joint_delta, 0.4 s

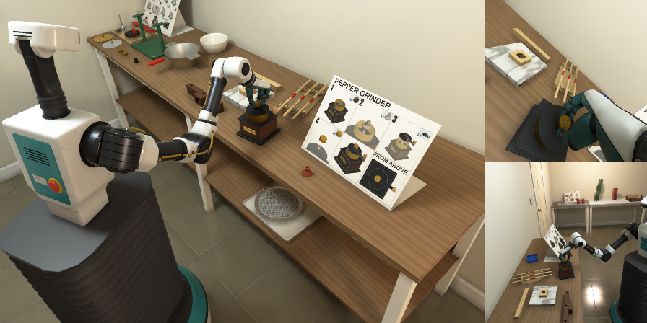R joints 58 5 83 -6 -98 14, 658 -294 148, 0 1 -100, 94 -33 0, 21, tips 14 29 124, 25 64 125, 6 65 125, -10 41 57, -22 41 52. Torso joints 233. Base. Camera -466 -822 909, 67 37 -65, 43 -90 -7

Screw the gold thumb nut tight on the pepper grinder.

R556423337213464855484t504516495i497490497m500491497r499502499l500501499 B500500500
